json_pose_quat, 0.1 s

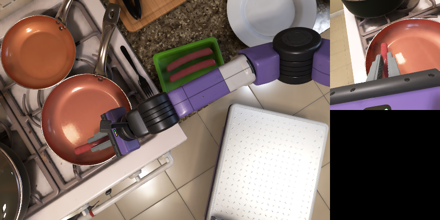R 83 737 1015, -41 59 -69, 82 57 0, 14. Camera 157 558 1924, 6 2 -100, 22 -98 0
{"arm": {"position": [0.083, 0.737, 1.015], "rotation": [0.348, -0.426, -0.816, -0.180], "gripper": 0.014}}

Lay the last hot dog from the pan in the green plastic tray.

{"arm": {"position": [0.100, 0.721, 1.058], "rotation": [0.351, -0.421, -0.816, -0.181], "gripper": 0.013}}
